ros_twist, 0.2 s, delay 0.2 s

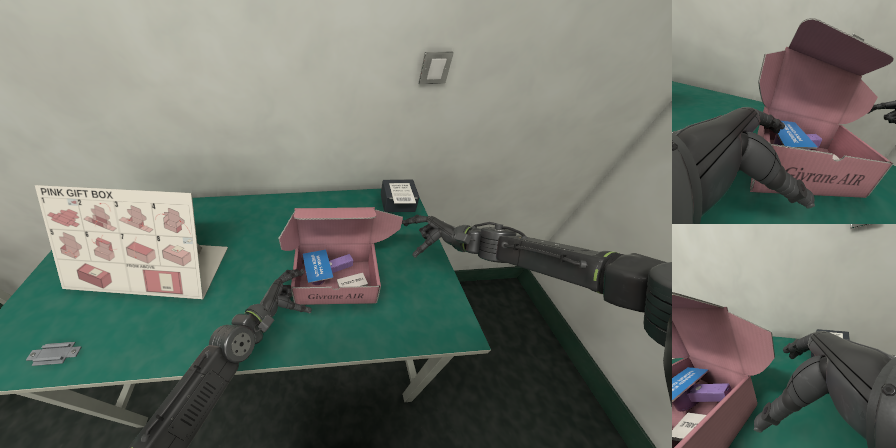R 610 -202 146, 3 75 -66, 98 11 17, 81, tips 13 -10 103, 20 89 104, 5 90 105, -8 34 55, -17 33 50. L 483 84 84, 32 -83 -46, -95 -27 -18, 81, tips 13 11 103, 20 -89 104, 9 -90 105, -8 -34 55, -18 -32 50. Base. Camera 134 0 682, 70 0 -71, 0 -100 0

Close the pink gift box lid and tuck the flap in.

right_twist: {linear: {x: -0.163, y: 0.026, z: -0.015}, angular: {x: 0.00, y: 0.00, z: 0.00}}
right_gripper: {position: 0.081}
right_thumb: {thumb_x: 0.000, thumb_y: 0.000, thumb_z: 0.000}
right_index: {index_x: 0.000, index_y: 0.000, index_z: 0.000}
right_middle: {middle_x: 0.000, middle_y: 0.000, middle_z: 0.000}
right_ring: {ring_x: 0.000, ring_y: 0.000, ring_z: 0.000}
right_little: {little_x: 0.000, little_y: 0.000, little_z: 0.000}
left_twist: {linear: {x: -0.001, y: -0.002, z: 0.001}, angular: {x: 0.00, y: 0.00, z: 0.00}}
left_gripper: {position: 0.081}
left_thumb: {thumb_x: 0.000, thumb_y: 0.000, thumb_z: 0.000}
left_index: {index_x: 0.000, index_y: 0.000, index_z: 0.000}
left_middle: {middle_x: 0.000, middle_y: 0.000, middle_z: 0.000}
left_ring: {ring_x: 0.000, ring_y: 0.000, ring_z: 0.000}
left_little: {little_x: 0.000, little_y: 0.000, little_z: 0.000}
cmd_vel: {linear: {x: 0.000, y: 0.000}, angular: {z: 0.00}}
